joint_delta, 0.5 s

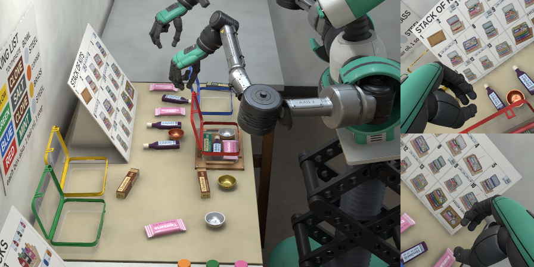R joints 106 73 -85 94 91 -58 3, 595 -344 202, 8 3 -100, 94 33 8, 34, tips 15 22 125, 24 72 125, 6 72 125, -10 40 66, -21 39 60. L joints 101 21 -75 101 58 -96 74, 525 -31 217, 0 -1 -100, -100 1 0, 4, tips 15 -38 124, 24 -58 126, 6 -57 125, -10 -40 66, -21 -39 59. Torso joints 200. Base. Camera 488 1582 1075, 0 -84 -54, -100 0 1

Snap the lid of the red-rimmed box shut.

R500501500501500500500500t500499500i500500501m500500500r500500499l501500499 L437529458535439544527496t501488497i499510498m500509498r500500498l500500499 B500500500
